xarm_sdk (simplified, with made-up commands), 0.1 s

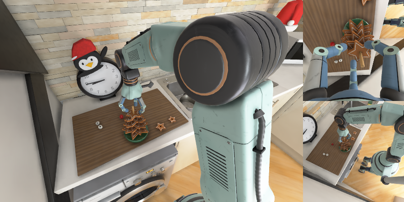R 462 34 1097, -1 0 -100, -80 60 1, 51, tips 0 -26 146, 33 18 145, -32 18 145. Base. Camera 45 170 1539, 64 -36 -68, -49 -87 0
arm.set_servo_cartesian([462.1, 34.5, 1096.7, 179.4, -0.1, -126.8])
arm.set_gripper_position(306)
arm.move_thumb(0.0, -26.0, 146.0)
arm.move_index(32.6, 18.3, 144.9)
arm.move_middle(-32.4, 18.5, 145.1)
base.move(0.0, 0.0, 0.0)

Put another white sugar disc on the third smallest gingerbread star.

arm.set_servo_cartesian([463.1, 36.2, 1129.7, 179.4, -0.1, -126.8])
arm.set_gripper_position(279)
arm.move_thumb(0.0, -32.0, 132.9)
arm.move_index(26.6, 15.3, 132.9)
arm.move_middle(-26.5, 15.5, 133.1)
base.move(0.1, -0.1, 0.0)
